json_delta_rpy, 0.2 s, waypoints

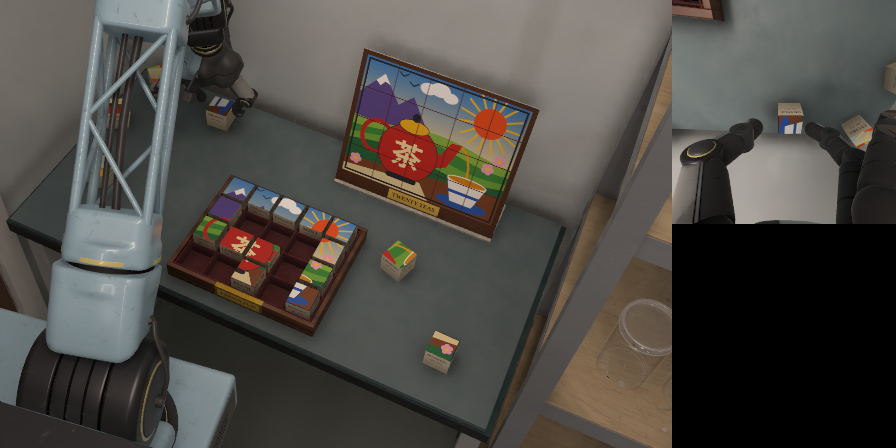R 791 146 102, 22 2 -98, 12 99 4, 57, tips 0 -41 176, 30 122 159, 0 39 178, -30 124 157. Base. Camera -281 -322 1242, 60 12 -79, 27 -96 6

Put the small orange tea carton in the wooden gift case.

{"arm": {"position": {"x": 27.4, "y": 10.9, "z": -8.6}, "rotation": {"roll": -0.1, "pitch": -2.4, "yaw": 0.6}, "grip": 0.38, "thumb": {"thumb_x": 0.0, "thumb_y": -0.4, "thumb_z": 0.0}, "index": {"index_x": 0.0, "index_y": 2.8, "index_z": -2.7}, "middle": {"middle_x": 0.0, "middle_y": 0.1, "middle_z": 0.0}, "ring": {"ring_x": 0.0, "ring_y": -0.3, "ring_z": 0.2}}, "base": {"forward": -0.1, "left": 0.0, "turn_left": 0.0}}
